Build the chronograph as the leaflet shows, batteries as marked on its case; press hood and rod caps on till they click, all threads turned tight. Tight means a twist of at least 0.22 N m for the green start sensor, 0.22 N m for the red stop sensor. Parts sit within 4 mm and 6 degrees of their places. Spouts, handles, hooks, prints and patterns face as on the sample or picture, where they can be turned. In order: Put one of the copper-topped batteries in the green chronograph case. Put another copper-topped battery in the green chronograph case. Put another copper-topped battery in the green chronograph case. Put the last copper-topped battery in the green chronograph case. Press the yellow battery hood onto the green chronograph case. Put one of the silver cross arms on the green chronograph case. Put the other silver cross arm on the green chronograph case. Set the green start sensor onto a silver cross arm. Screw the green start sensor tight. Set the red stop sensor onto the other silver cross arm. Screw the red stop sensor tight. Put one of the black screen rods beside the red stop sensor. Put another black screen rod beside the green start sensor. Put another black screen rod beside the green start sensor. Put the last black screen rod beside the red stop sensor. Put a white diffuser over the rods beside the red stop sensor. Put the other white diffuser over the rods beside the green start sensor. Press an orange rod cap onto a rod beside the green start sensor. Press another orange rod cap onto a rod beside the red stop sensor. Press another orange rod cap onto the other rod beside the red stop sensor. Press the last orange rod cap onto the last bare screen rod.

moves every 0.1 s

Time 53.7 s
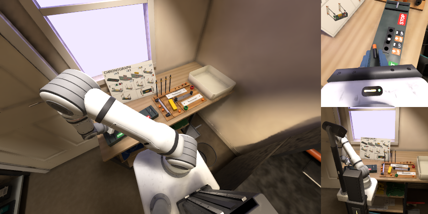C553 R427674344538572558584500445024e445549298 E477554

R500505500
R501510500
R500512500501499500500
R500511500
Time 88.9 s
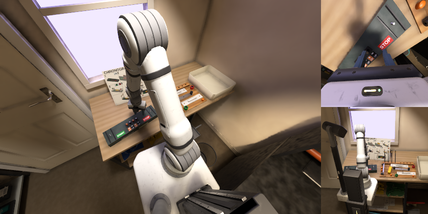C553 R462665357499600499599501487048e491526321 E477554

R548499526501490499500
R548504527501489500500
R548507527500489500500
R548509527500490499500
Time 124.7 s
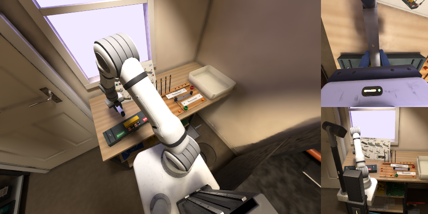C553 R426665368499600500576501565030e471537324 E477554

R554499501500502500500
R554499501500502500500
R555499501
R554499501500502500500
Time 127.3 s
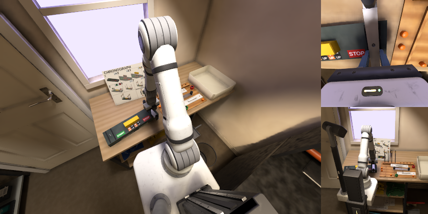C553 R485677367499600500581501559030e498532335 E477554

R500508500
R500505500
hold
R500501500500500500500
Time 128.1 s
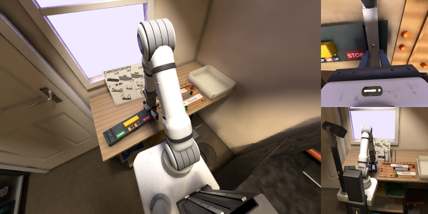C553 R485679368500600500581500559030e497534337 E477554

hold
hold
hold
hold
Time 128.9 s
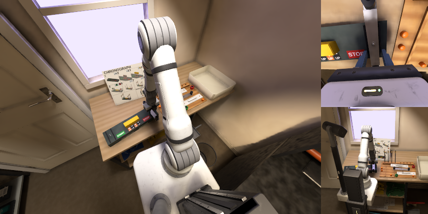C553 R485677367500600500581500559043e498532334 E477554

R513477509500493501500
R522484516500487501500
R529491521500483500500
R532494524500481500500
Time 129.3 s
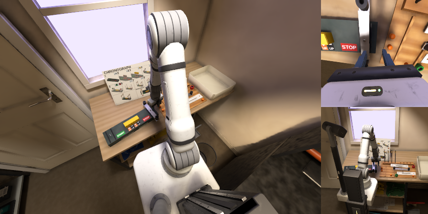C553 R494669374499600500569501572046e505528332 E477554

R533494523500481501500
R533494523501481501500
R533494523501480500500
R532495524500480500500
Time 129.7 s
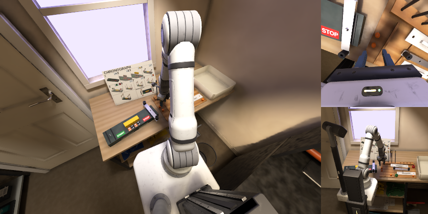C553 R508667384497600500545501589046e514529335 E477554

R533496524500481500500
R533499523501481501500
R532501523501481501500
R532503523500480500500
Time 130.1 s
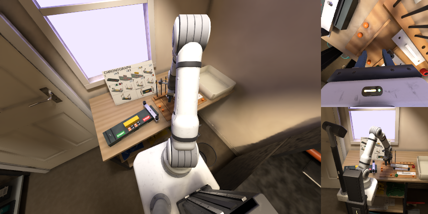C553 R520666392496600500522501598046e522532340 E477554

R532506523500480500500
R532508523501481500500
R533509523501481501500
R533509523501481501500
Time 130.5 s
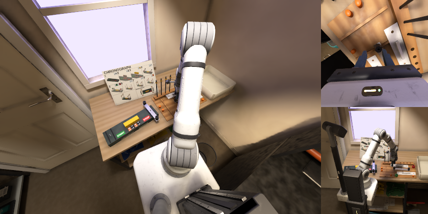C553 R536669404495600499489501599046e530538346 E477554

R532509523501481500500
R532508523500481500500
R531509522500481500500
R526511518501485501500
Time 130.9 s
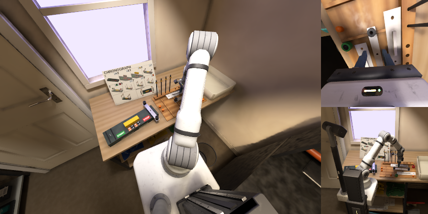C553 R549672412495600498464501593046e538547353 E477554

R518512512501489500500
R509512507501494500500
R503511503500498500500
R501508501
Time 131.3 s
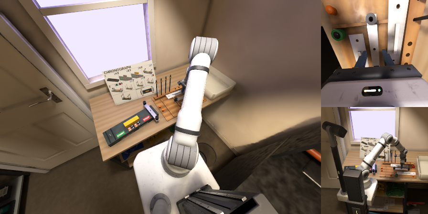C553 R555678417495600497451500587046e541552357 E477554

R500504500
hold
R500500499
hold
hold
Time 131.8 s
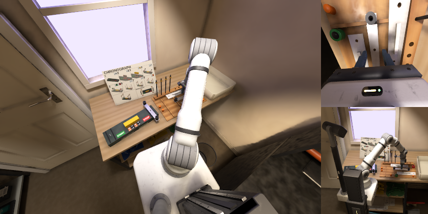C553 R555679417495600497452500588046e542553357 E477554

hold
R500505500500499500500
R500510499
R500514499
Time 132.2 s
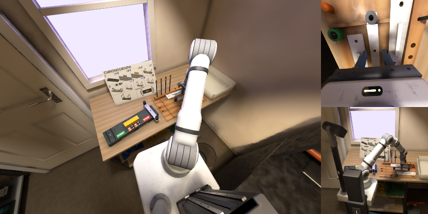C553 R555681417495600497451500587046e542554358 E477554

R500515499
R500513500
R500510500
hold
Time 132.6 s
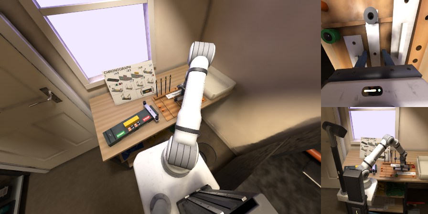C553 R555687416495600497451500587046e542558360 E477554

R500501500
R500499500500499501460
R500500500500499501460
R500500500500500500460
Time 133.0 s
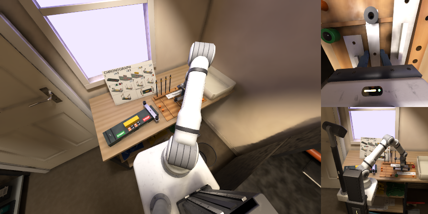C553 R555688417494600497450499587031e543558360 E477554

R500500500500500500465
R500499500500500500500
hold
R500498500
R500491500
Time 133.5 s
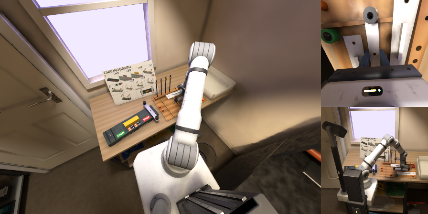C553 R555687416494600497450500587030e543558360 E477554

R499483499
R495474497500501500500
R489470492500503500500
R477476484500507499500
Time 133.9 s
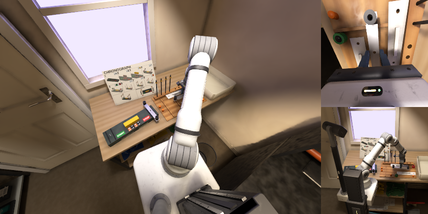C553 R552676414494600498453499588030e540551356 E477554

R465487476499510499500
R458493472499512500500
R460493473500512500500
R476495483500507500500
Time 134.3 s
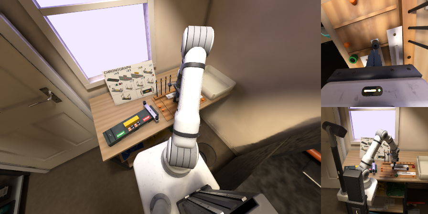C553 R535673404495600499469500595000e531541349 E477554

hold
hold
R505497503500498500540
R509492507500496500540
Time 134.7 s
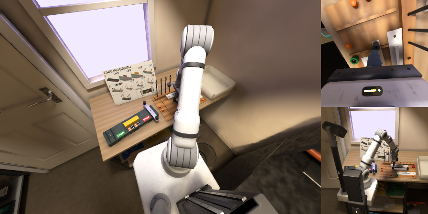C553 R536672404495600498468500595000e530540348 E477554

R519489515500493500540
R527491520500490500538
R530501522500489501500
R528512521500489501500
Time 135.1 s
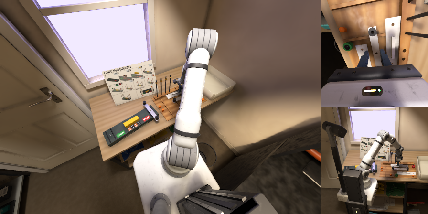C553 R547670412494600497454500589039e535543351 E477554

R520519516500492500500
R512519509500496499500
R505514504500498500500
R502510501
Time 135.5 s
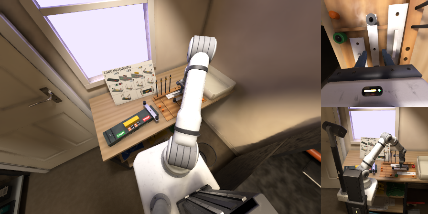C553 R552678416494600497448500586046e539551356 E477554

R500506500
R500503500
R500501500
hold
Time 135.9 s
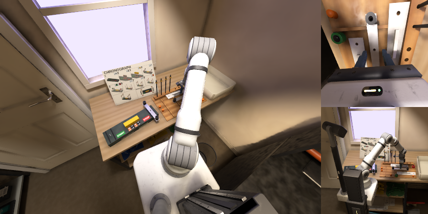C553 R552679416494600497449500586046e540552357 E477554

hold
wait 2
R500505500
R500510499
R500514499
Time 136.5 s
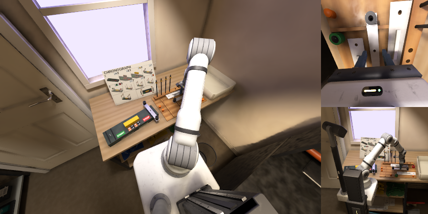C553 R552681416494600497449500586046e540553358 E477554

R500515499
R500514500
R500510500
R500505500
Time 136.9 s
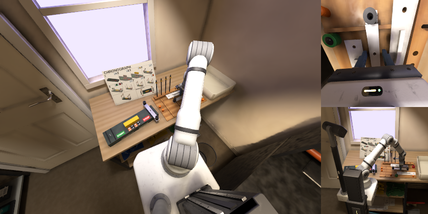C553 R552687416494600497449500586046e541557360 E477554

hold
hold
R500500500500500500460
R500500500500500500460
R500500500500500500460
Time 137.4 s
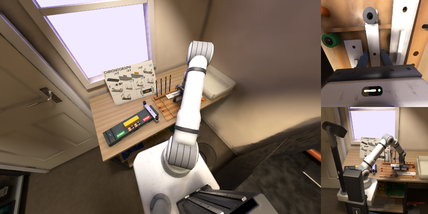C553 R552687416494600497449500586034e541557360 E477554

R500499500500500500462
hold
hold
R500498500
R500491500
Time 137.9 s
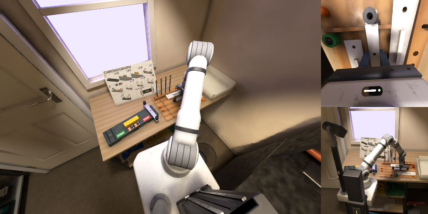C553 R552687416494600497449500586030e541557360 E477554

R499483499
R496475496500501500500
R490471493500503500500
R478476485500507499500
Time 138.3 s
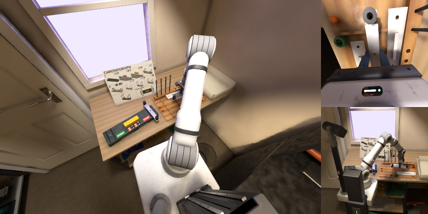C553 R549677414495600497452500587030e538550356 E477554

R466485477499510499500
R459491472499512500500
R457492470500513500500
R456491469500513500500
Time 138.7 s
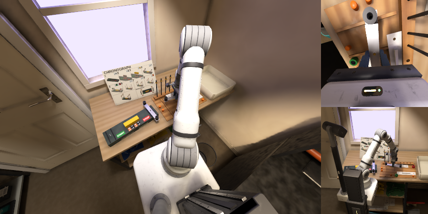C553 R531673402495600498468500595030e529541349 E477554

R456491469499513500500
R456491470499514500500
R456491470500514499500
R456491470500513499500
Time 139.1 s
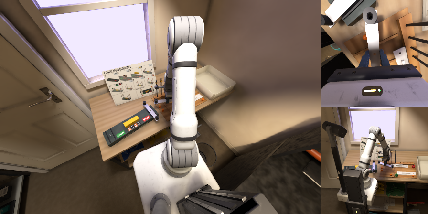C553 R512669389496600499488501599030e518533341 E477554

R456492470499513500500
R456492470499514500500
R456491470500514500500
R455491470500513500500
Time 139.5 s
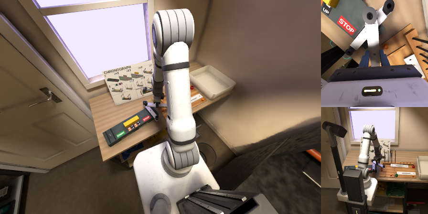C553 R492666376497600500509501600030e508528332 E477554

R456493470500513500500
R456495470499513500500
R455496470499514500500
R455497470500514500500
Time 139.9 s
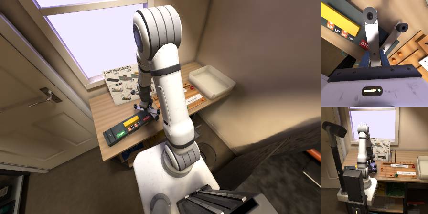C553 R473664363497600500529501596030e498525323 E477554

R455498470500513500500
R455499469499513500500
R455500470499514500500
R455500470500514500500
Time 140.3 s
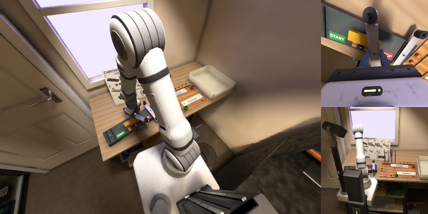C553 R454664350498600500548501588030e488525316 E477554

R455499470500513500500
R454499470500513500500
R454500470499513500500
R454500470499514500500
